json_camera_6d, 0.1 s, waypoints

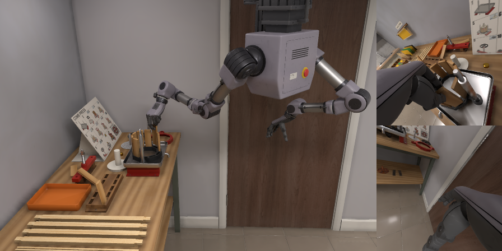R 509 68 1806, -2 98 21, -67 -17 73, 96, tips 15 -12 123, 26 105 124, 5 106 125, -16 106 122, -40 102 103. L -188 8 1728, 4 93 37, 63 -31 71, 5, tips 15 -34 124, 21 -54 126, 5 -54 125, -12 -42 56, -28 -40 51. Base. Camera 815, -3 -93 -36
{"right": {"position": [0.509, 0.068, 1.806], "rotation": [-0.744, 0.127, -0.656, -0.668, -0.166, 0.725], "gripper": 0.096, "thumb": [0.015, -0.012, 0.123], "index": [0.026, 0.105, 0.124], "middle": [0.005, 0.106, 0.125], "ring": [-0.016, 0.106, 0.122], "little": [-0.040, 0.102, 0.103]}, "left": {"position": [-0.188, 0.008, 1.728], "rotation": [-0.776, -0.204, 0.597, 0.629, -0.307, 0.714], "gripper": 0.005, "thumb": [0.015, -0.034, 0.124], "index": [0.021, -0.054, 0.126], "middle": [0.005, -0.054, 0.125], "ring": [-0.012, -0.042, 0.056], "little": [-0.028, -0.040, 0.051]}, "base": [0.000, 0.000, 0.000]}

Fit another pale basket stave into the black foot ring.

{"right": {"position": [0.509, 0.068, 1.806], "rotation": [-0.742, 0.131, -0.658, -0.671, -0.171, 0.722], "gripper": 0.096, "thumb": [0.015, -0.012, 0.123], "index": [0.026, 0.105, 0.124], "middle": [0.005, 0.106, 0.125], "ring": [-0.016, 0.106, 0.122], "little": [-0.040, 0.102, 0.103]}, "left": {"position": [-0.188, 0.008, 1.727], "rotation": [-0.773, -0.203, 0.602, 0.634, -0.295, 0.715], "gripper": 0.000, "thumb": [0.019, -0.065, 0.111], "index": [0.019, -0.034, 0.117], "middle": [0.005, -0.041, 0.118], "ring": [-0.012, -0.043, 0.056], "little": [-0.027, -0.039, 0.051]}, "base": [0.000, 0.000, 0.001]}
